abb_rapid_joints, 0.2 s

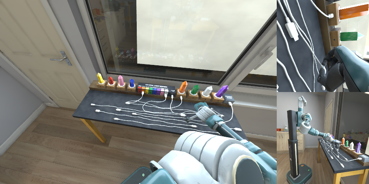R joints -56 36 40 106 5 -50 21, 156 -645 43, -34 -52 -78, 86 -50 -4, 1, tips 18 35 107, 19 57 109, 6 44 64, -10 41 57, -22 41 52. Torso joints 773. Base. Head -35 48. Camera 113 -51 693, 55 -38 -74, -57 -82 0
MoveAbsJ [-55.6,36.0,40.2,106.2,5.0,-50.2,20.7], vmax, fine, tool0;
g_MoveTo 0.5;
Set_thumb [17.7,35.2,106.6];
Set_index [18.7,57.3,109.0];
Set_middle [6.5,44.1,63.8];
Set_ring [-10.0,41.4,56.8];
Set_little [-21.5,40.8,52.0];
Set_torso [773.2];
Set_base [0.0,0.0,0.0];
Set_head [-34.9,48.0];

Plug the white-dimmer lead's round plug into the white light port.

MoveAbsJ [-61.2,36.3,44.3,107.3,12.0,-42.2,10.5], vmax, fine, tool0;
Set_thumb [20.8,59.1,89.6];
Set_index [23.4,34.3,91.3];
Set_middle [6.5,44.5,63.1];
Set_ring [-10.0,41.5,56.6];
Set_little [-21.5,41.5,51.3];
